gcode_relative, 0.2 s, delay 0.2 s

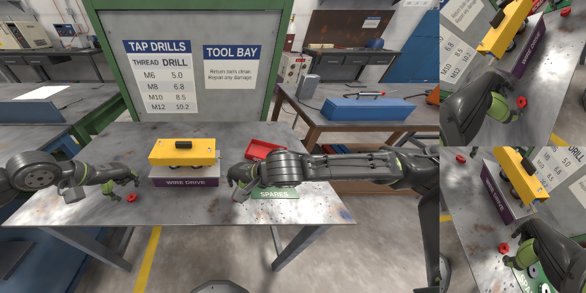R 387 -56 893, 1 1 -100, 82 58 1, 30, tips 15 16 124, 15 78 126, 7 44 74, -10 41 65, -22 40 58. L 386 306 892, 1 -1 -100, -83 56 -1, 30, tips 15 -16 124, 15 -78 126, 6 -44 74, -10 -40 66, -22 -39 59. Base. Head 0 40. Camera 106 1 1319, 77 0 -64, 0 -100 0

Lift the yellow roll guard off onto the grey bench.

T1 G91 G1 X-0.1 Y-0.1 Z1.0 A0.0 B0.0 C0.0 S30.3
T1 M100 (little) -0.5 -1.1 0.8
T2 G91 G1 X-0.1 Y0.0 Z2.0 A0.0 B0.0 C0.0 S30.1
